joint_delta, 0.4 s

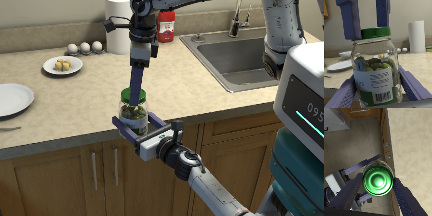R joints 152 -17 141 108 38 58 146, 425 -367 169, 10 -3 -99, -28 -96 0, 70. L joints 50 -14 -84 68 -52 -10 -79, 433 -387 78, 34 -94 0, -94 -34 0, 80. Torso joints 378. Camera 663 462 722, -30 -76 -57, -94 33 5

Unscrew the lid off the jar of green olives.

R516536516491476505247490 L492502517496486533501490
